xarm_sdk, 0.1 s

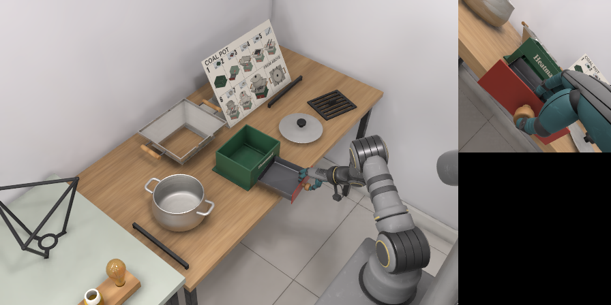R 483 -275 52, 36 3 -93, 92 14 36, 28, tips 13 18 104, 18 58 106, 4 58 106. Base. Camera -46 767 1396, 45 -53 -72, -76 -65 0
arm.set_servo_cartesian([482.8, -275.2, 51.7, 159.0, 1.0, 98.3])
arm.set_gripper_position(295)
arm.move_thumb(13.3, 17.6, 104.5)
arm.move_index(17.9, 57.9, 105.7)
arm.move_middle(3.5, 58.5, 105.5)
base.move(0.0, 0.0, 0.0)

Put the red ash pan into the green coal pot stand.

arm.set_servo_cartesian([488.5, -281.1, 53.3, 158.3, 0.7, 98.2])
arm.set_gripper_position(143)
arm.move_thumb(15.9, 43.5, 96.4)
arm.move_index(17.0, 40.1, 99.8)
arm.move_middle(3.8, 48.8, 101.7)
base.move(-0.2, 0.1, 0.0)
